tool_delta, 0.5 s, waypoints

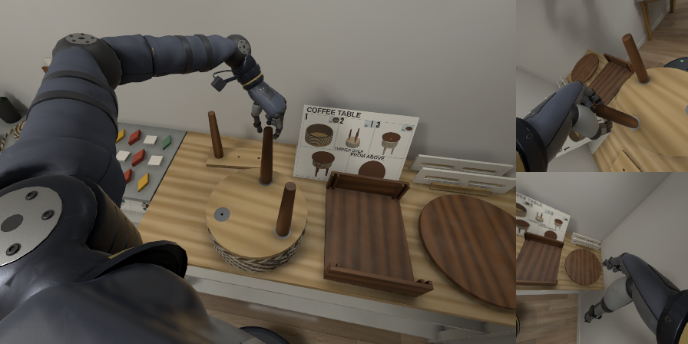R 478 193 54, 0 100 0, 60 0 80, 96, tips 15 -12 123, 21 106 124, 4 106 125, -13 107 122, -28 104 102. L 27 476 522, -1 100 0, -86 -1 51, 19, tips 16 -23 124, 15 -71 125, 7 -43 71, -10 -40 62, -22 -40 55. Base. Head 37 52. Camera 1643, 0 78 62, 100 0 0

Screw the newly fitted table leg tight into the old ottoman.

R499500500t500500500 L501498500502500405501t499500501i500500499m500499503r500500504l501501504 E500500
